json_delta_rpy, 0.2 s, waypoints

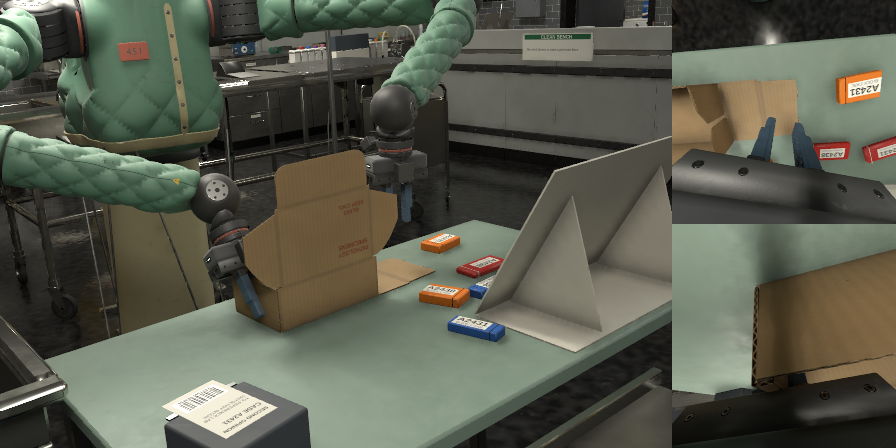R 839 -3 28, 56 14 -82, -25 97 0, 9. L 731 318 106, 0 -1 -100, 7 100 -1, 25. Base. Camera 1934 -335 504, -88 38 -28, 41 91 -6

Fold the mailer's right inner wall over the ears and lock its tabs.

{"right": {"position": {"x": 1.3, "y": -0.2, "z": -4.9}, "rotation": {"roll": 0.4, "pitch": -1.5, "yaw": -0.1}, "grip": 0.06}, "left": {"position": {"x": -1.4, "y": 21.6, "z": -3.7}, "rotation": {"roll": 0.6, "pitch": -0.3, "yaw": 8.5}}, "base": {"forward": -0.1, "left": 0.0, "turn_left": 0.0}}
